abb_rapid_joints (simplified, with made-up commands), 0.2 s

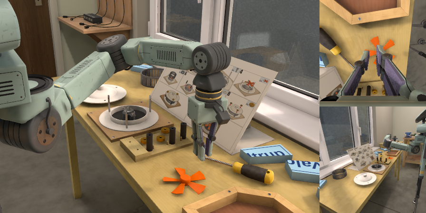R joints -36 104 75 114 71 97 18, 615 -171 122, 0 0 -100, -99 15 0, 15. Torso joints 580. Base. Camera 135 -740 568, 47 78 -40, 86 -51 1
MoveAbsJ [-35.8,104.1,75.4,113.9,71.0,97.2,17.7], v10, fine, tool0;
g_MoveTo 15.4;
Set_torso [580.1];
Set_base [0.0,0.0,0.0];

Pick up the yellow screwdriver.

MoveAbsJ [-34.5,104.2,77.0,110.8,71.7,97.0,16.5], v80, fine, tool0;
g_MoveTo 55.3;
Set_base [-0.1,0.0,0.0];
